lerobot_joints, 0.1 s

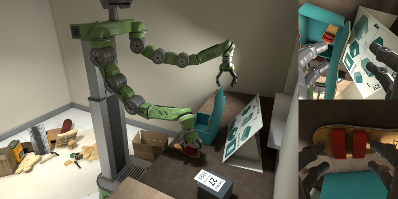R joints 1 24 11 62 56 -114 -132, 597 -132 37, 5 31 -95, -98 18 0, 70, tips 19 -44 146, 18 42 147, -18 41 146, -18 -41 146. L joints 16 61 8 45 82 -146 -112, 698 271 299, 10 -36 -93, 96 27 0, 64, tips 18 40 147, 18 -40 147, -18 -40 147, -18 40 147. Torso joints 747. Base. Camera 868 -1072 768, -45 80 -40, 88 47 -5
{"right_j1.pos": 1.4, "right_j2.pos": 23.9, "right_j3.pos": 10.6, "right_j4.pos": 61.6, "right_j5.pos": 55.7, "right_j6.pos": -113.7, "right_j7.pos": -132.4, "right_grip.pos": 56, "right_thumb_x.pos": 18.7, "right_thumb_y.pos": -43.9, "right_thumb_z.pos": 146.4, "right_index_x.pos": 18.4, "right_index_y.pos": 42.1, "right_index_z.pos": 146.5, "right_middle_x.pos": -18.4, "right_middle_y.pos": 41.4, "right_middle_z.pos": 146.4, "right_ring_x.pos": -18.4, "right_ring_y.pos": -41.4, "right_ring_z.pos": 146.4, "left_j1.pos": 15.6, "left_j2.pos": 60.8, "left_j3.pos": 7.9, "left_j4.pos": 45.2, "left_j5.pos": 82.2, "left_j6.pos": -145.7, "left_j7.pos": -112.2, "left_grip.pos": 51, "left_thumb_x.pos": 18.4, "left_thumb_y.pos": 40.3, "left_thumb_z.pos": 146.5, "left_index_x.pos": 18.4, "left_index_y.pos": -39.8, "left_index_z.pos": 146.5, "left_middle_x.pos": -18.4, "left_middle_y.pos": -39.8, "left_middle_z.pos": 146.5, "left_ring_x.pos": -18.4, "left_ring_y.pos": 39.8, "left_ring_z.pos": 146.5, "t1.pos": 747.1, "forward.pos": 0.0, "left.pos": 0.0, "turn_left.pos": 0.0}

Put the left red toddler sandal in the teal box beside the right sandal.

{"right_j1.pos": 1.3, "right_j2.pos": 23.8, "right_j3.pos": 10.2, "right_j4.pos": 61.5, "right_j5.pos": 55.0, "right_j6.pos": -112.5, "right_j7.pos": -133.0, "right_grip.pos": 44, "right_thumb_x.pos": 18.7, "right_thumb_y.pos": -39.4, "right_thumb_z.pos": 146.4, "right_index_x.pos": 18.4, "right_index_y.pos": 30.1, "right_index_z.pos": 146.5, "right_middle_x.pos": -18.4, "right_middle_y.pos": 29.3, "right_middle_z.pos": 146.4, "right_ring_x.pos": -18.4, "right_ring_y.pos": -29.3, "right_ring_z.pos": 146.4, "left_j1.pos": 15.6, "left_j2.pos": 60.7, "left_j3.pos": 8.0, "left_j4.pos": 45.3, "left_j5.pos": 82.3, "left_j6.pos": -145.8, "left_j7.pos": -112.1, "left_grip.pos": 51, "left_thumb_x.pos": 18.4, "left_thumb_y.pos": 40.4, "left_thumb_z.pos": 146.4, "left_index_x.pos": 18.4, "left_index_y.pos": -40.4, "left_index_z.pos": 146.0, "left_middle_x.pos": -18.4, "left_middle_y.pos": -40.5, "left_middle_z.pos": 146.0, "left_ring_x.pos": -18.4, "left_ring_y.pos": 40.4, "left_ring_z.pos": 146.0, "t1.pos": 747.1, "forward.pos": 0.1, "left.pos": 0.1, "turn_left.pos": 0.0}
